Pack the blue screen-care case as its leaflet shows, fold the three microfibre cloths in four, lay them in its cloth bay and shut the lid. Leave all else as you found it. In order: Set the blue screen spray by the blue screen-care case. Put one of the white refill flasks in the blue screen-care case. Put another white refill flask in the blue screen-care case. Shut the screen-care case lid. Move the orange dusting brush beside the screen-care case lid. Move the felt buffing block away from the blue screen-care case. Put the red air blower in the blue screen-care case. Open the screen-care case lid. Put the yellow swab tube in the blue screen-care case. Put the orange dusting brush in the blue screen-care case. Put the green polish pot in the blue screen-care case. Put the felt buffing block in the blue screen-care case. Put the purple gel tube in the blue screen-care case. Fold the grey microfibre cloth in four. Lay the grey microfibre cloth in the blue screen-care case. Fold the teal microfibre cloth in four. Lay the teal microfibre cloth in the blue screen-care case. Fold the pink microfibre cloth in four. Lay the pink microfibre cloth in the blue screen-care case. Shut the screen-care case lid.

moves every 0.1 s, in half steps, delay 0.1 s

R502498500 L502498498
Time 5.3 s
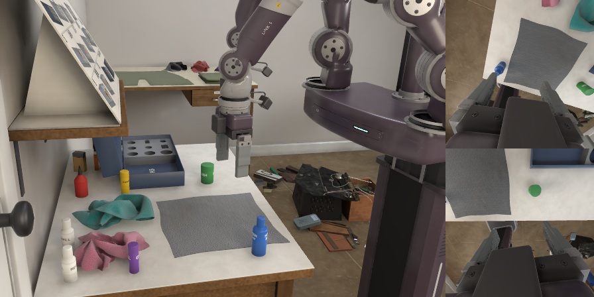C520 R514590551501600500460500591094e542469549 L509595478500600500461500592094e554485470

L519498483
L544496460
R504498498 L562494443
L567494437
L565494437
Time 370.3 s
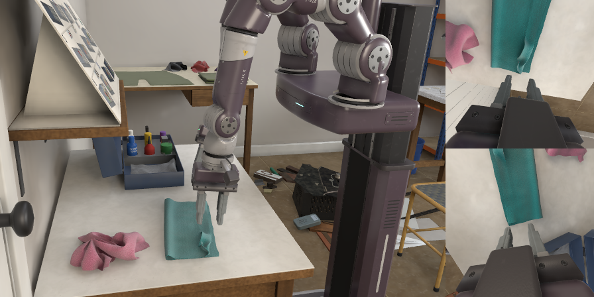C520 R490623526474593474405471491035e516501551 L496623463491599496599510513035e523499475

R457512488514502488500 L460510497
R459512491514500488500 L460510495500500502500
R459512491514500488500 L460510495
R457512488512500487500 L460512497500500502500
R459514491512500487500 L462514497
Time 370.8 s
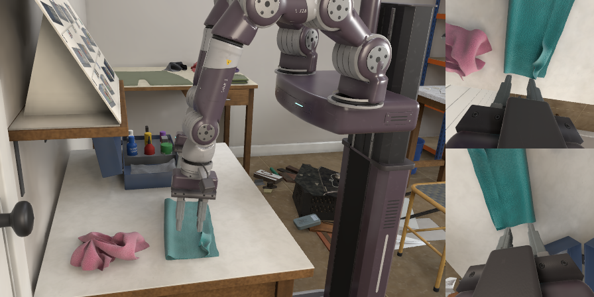C520 R479627522485598487402484489035e510506549 L485626461490599496599510512035e519505475

R465518493512500487500 L468518498500500498500
R470522496510500489500 L474520499503500494500
R476526497510500489500 L480524499505500491500
R480528497510500489500 L482526500506500489500
R482530500507500491500 L484528500504500488500
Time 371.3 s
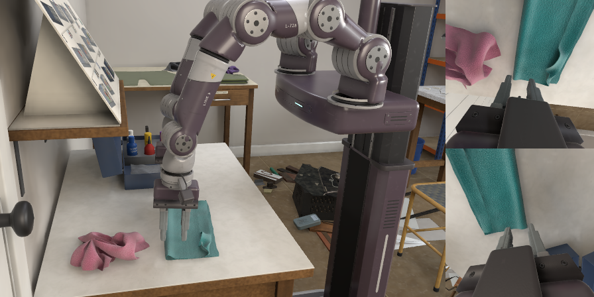C520 R470633520497600497401496488035e504517548 L477632460496600498599504512035e514514475

R490532501505500495500 L490530499
R498534502 L498532500500500498500
R502528502 L502528502
R502522502 L502520502
R502514502 L502514502
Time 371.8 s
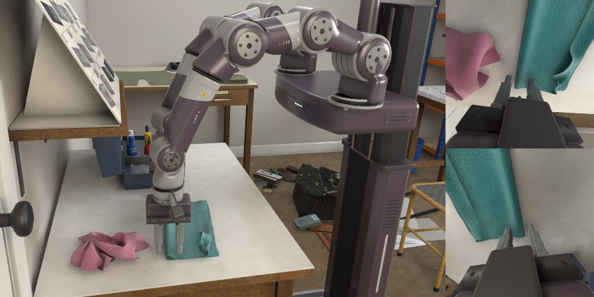C520 R468641520500600500401500488035e501528547 L475640460501600500599499512035e512525474

R502510502 L502510502
R502504500 L500504502
R502502500
L502500502
R502502502
hold
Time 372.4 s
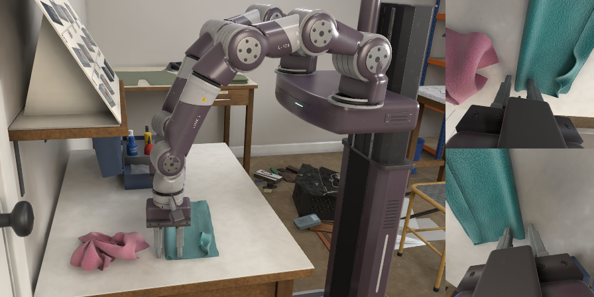C520 R468643520500600500401500488035e501530546 L475642460500600500599500512035e511527474

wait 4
R502502502500500500490 L502500500500500500490
hold
hold
hold
R502502502498500502490 L502500502500500502490
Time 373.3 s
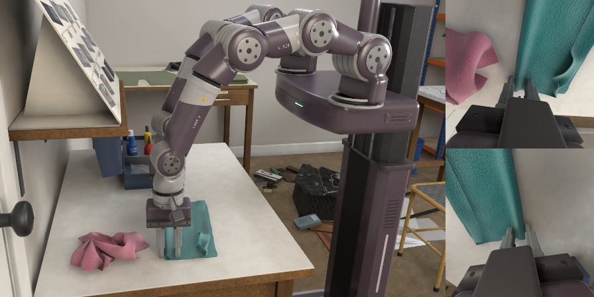C520 R468643520501600500401501488025e501530546 L475642460501600500599499512025e511527474

hold
hold
hold
R502502502500500500492 L502502502500500500492
hold
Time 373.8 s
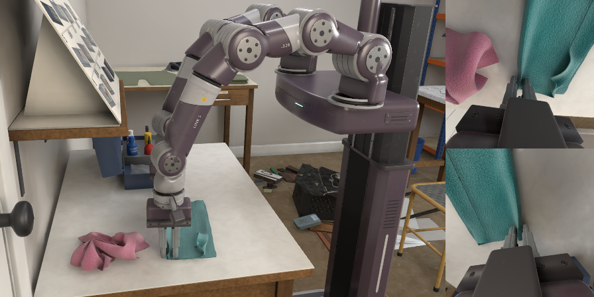C520 R468643520500600500401500488015e501530547 L475642460500600500599500512015e511527474

L502500502500500500503
hold
R502502502500500500495 L502502502500500500495
hold
hold
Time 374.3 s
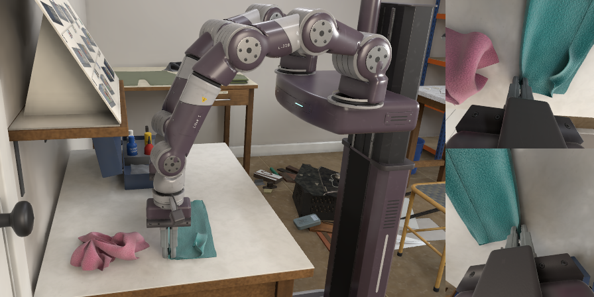C520 R468643520500600500401500488009e501530547 L475642460500600500599500512002e511527474

hold
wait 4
R502488502 L502488502
R502474502500500502500 L502476502
R502466500 L502468502500500502500
R504464501500500502500 L505466505
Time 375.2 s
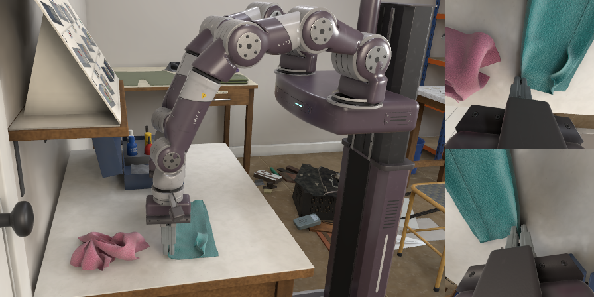C520 R468640520500600499401500488009e501527547 L475640460500600500599500512002e512525474

R506464503498500502500 L505464505500500502500
R509464505 L507464505500500502500
R515462510500498502500 L517460508500498502500
R521456511500496502500 L529454512500496502500
R526452514 L536452515
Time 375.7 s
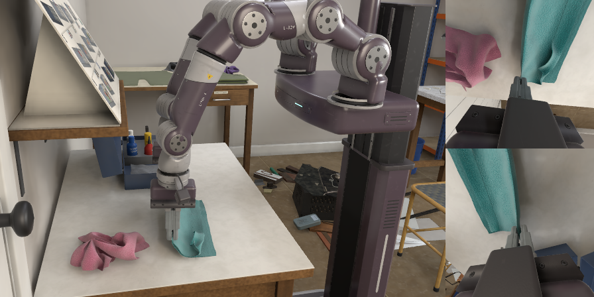C520 R470630521498600498401498487009e503518548 L478630461497600499599503513002e514515475

R530454516500496500500 L536454515500496500500
R530454514 L536454515500496500500
R528456514500496500500 L536454515500496500500
R528454514498496500500 L538454517500496500500
R530456514498496500500 L536456517500496500500
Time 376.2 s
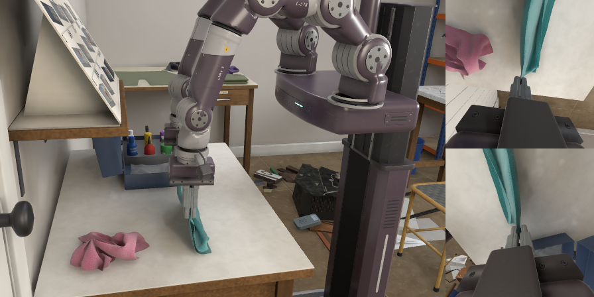C520 R477619524497600498401497484009e508504550 L487618465496600499599504516002e519501477

R532456514500496502500 L538456517498496500500
R532458514500496502500 L540458515500496500500
R532464514500496500500 L540462515500496502500
R534468515 L542468516
R536472515500496500500 L544472516500496500500
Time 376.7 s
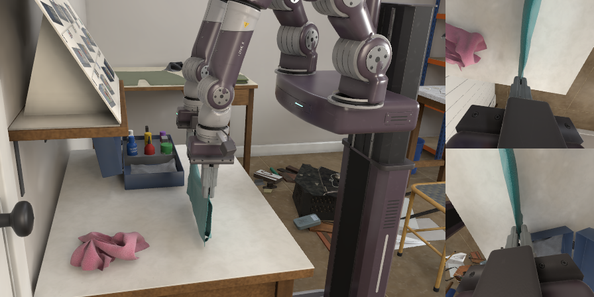C520 R486608528496600497402495481009e515492553 L497608469495600498598505520002e527488480

R536474515500496500500 L544474516500496498500
R537476513500496498500 L546476516500496498500
R539478513500496498500 L546478516500496500500
R539480513500494500500 L548480516500496500500
R539482513 L546482516500496500500
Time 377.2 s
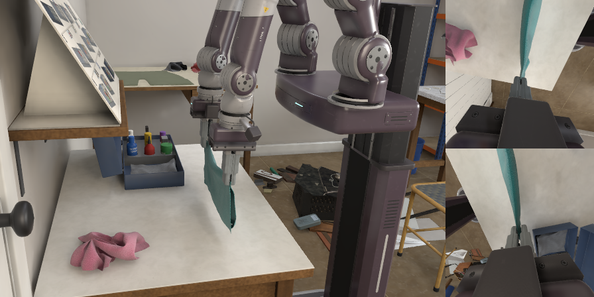C520 R495602531496600496403496477009e521484556 L509602472495600498597505523002e535480483

R535490513 L541488513
R531496510 L531494508
R527500508 L527500508
R527502508 L527502508
R527502508 L527502508
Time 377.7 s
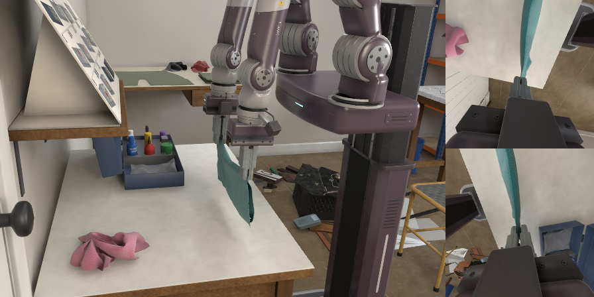C520 R503600533496600496403495476009e526480558 L518600475495600498597505524002e540476484

R527502508 L527500508
R517500506 L517500506
L508500503500498498500
hold
L500498502500500500500
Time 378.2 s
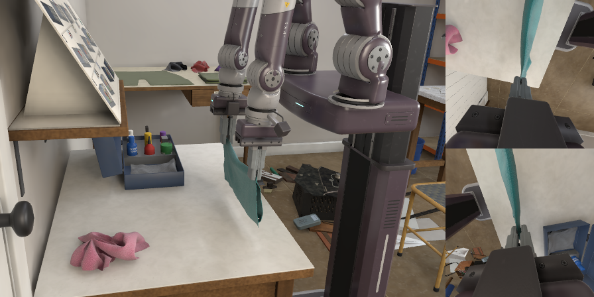C520 R507601534496600496403496476009e528479557 L522601476496600498597505525002e541476484

R502498500 L502498502
hold
hold
hold
hold
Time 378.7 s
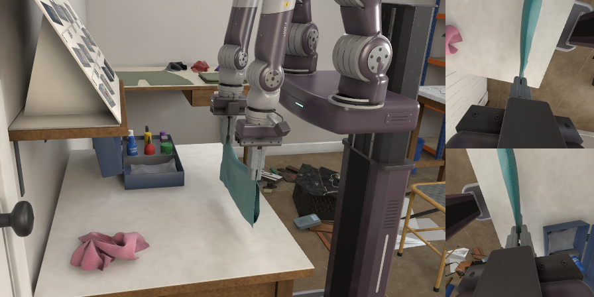C520 R507601534496600496403496476009e528479557 L522601476496600498597505525002e541476484

hold
hold
hold
hold
hold
